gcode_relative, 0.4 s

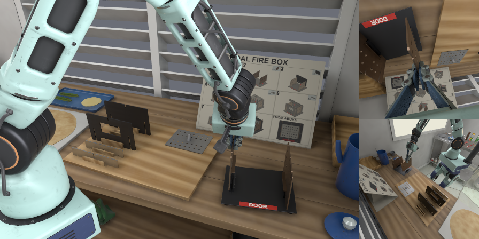R 511 -117 981, 45 31 -83, -56 83 1, 3. Base. Camera -77 -544 1482, 58 63 -51, 72 -69 -4

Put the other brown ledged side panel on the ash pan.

G91 G1 X4.0 Y-1.7 Z-23.0 A-1.1 B-0.3 C-0.4 S0.0
